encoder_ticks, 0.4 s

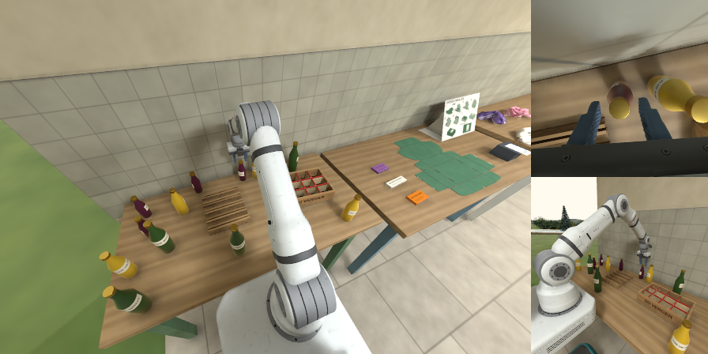R joints 3 47 78 -1 44 5, 744 -44 152, 19 -3 -98, -13 -99 0, 46. Torso joints 536. Base. Camera -1 119 769, 65 -27 -71, -39 -92 0
2087,2580,2937,2033,2548,2107,46,536,0,0,2048

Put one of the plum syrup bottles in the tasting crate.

2086,2602,2944,2032,2519,2108,46,536,0,0,2048
